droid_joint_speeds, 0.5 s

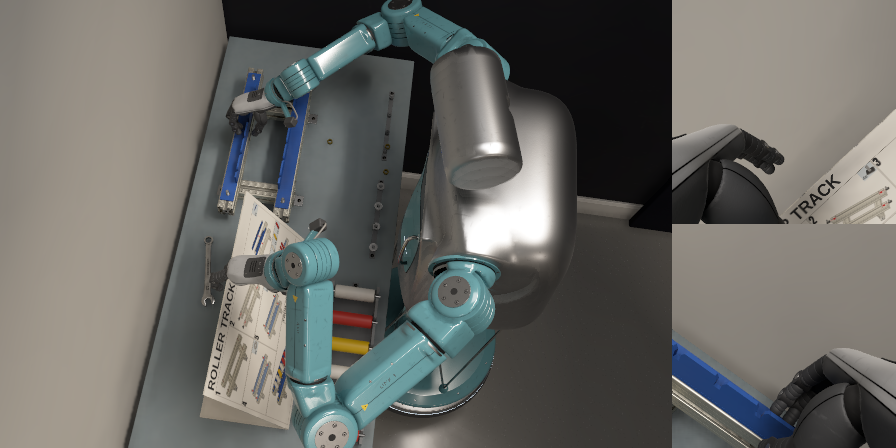R joints 48 52 -59 106 31 -57 60, 541 -239 884, 9 14 -99, 100 -3 9, 23, tips 15 28 125, 21 65 126, 4 66 126. L joints 71 49 -32 134 64 -115 59, 419 236 1142, 0 0 -100, -100 0 0, 96, tips 15 12 123, 21 -106 124, 4 -106 125. Torso joints 328. Base. Camera 262 657 2365, 2 -42 -91, -99 -14 4

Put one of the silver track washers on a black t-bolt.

[0.21, 0.09, 0.03, 0.17, 0.22, -0.21, -0.03, 0.76, 0.000, 0.000, 0.000, 0.000, 0.000, 0.000, 0.000, 0.000, 0.000, 0.01, 0.00, 0.00, 0.00, 0.00, 0.00, 0.00, 0.00, 0.000, 0.000, 0.000, 0.000, 0.000, 0.000, 0.000, 0.000, 0.000, -0.001, 0.000, 0.000, 0.000]
